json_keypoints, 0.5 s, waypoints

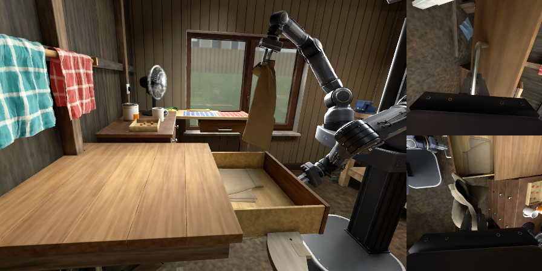R 508 -238 1252, 21 1 -98, 98 1 21, 10. L 416 82 688, 82 1 -57, 57 2 82, 12. Base. Camera 927 845 1156, -8 -96 -28, -100 8 4
{"right": {"points": [482.6, -238.5, 1369.0, 492.8, -238.0, 1248.5, 522.5, -237.8, 1254.8]}, "left": {"points": [317.1, 80.0, 756.2, 425.0, 81.9, 701.4, 407.1, 81.4, 675.2]}, "base": [0.0, 0.0, 0.000]}

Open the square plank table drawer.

{"right": {"points": [482.8, -238.6, 1369.8, 495.2, -238.0, 1249.8, 520.4, -237.9, 1255.2]}, "left": {"points": [318.6, 80.0, 756.8, 432.3, 81.6, 709.8, 401.2, 81.0, 665.7]}}
